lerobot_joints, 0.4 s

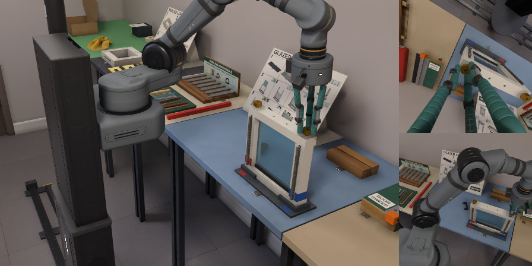R joints -18 75 35 77 -18 76 -150, 463 -309 268, 7 -2 -100, -94 33 -7, 25. Torso joints 876. Base. Camera -296 -1056 769, 44 77 -45, 87 -49 1
{"j1.pos": -18.3, "j2.pos": 74.9, "j3.pos": 35.1, "j4.pos": 77.1, "j5.pos": -18.5, "j6.pos": 76.4, "j7.pos": -149.9, "grip.pos": 20, "t1.pos": 875.5, "forward.pos": 0.0, "left.pos": 0.0, "turn_left.pos": 0.0}

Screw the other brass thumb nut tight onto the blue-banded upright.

{"j1.pos": -18.5, "j2.pos": 75.5, "j3.pos": 34.9, "j4.pos": 77.4, "j5.pos": -17.8, "j6.pos": 75.7, "j7.pos": -150.2, "grip.pos": 28, "t1.pos": 875.6, "forward.pos": 0.0, "left.pos": 0.1, "turn_left.pos": 0.0}
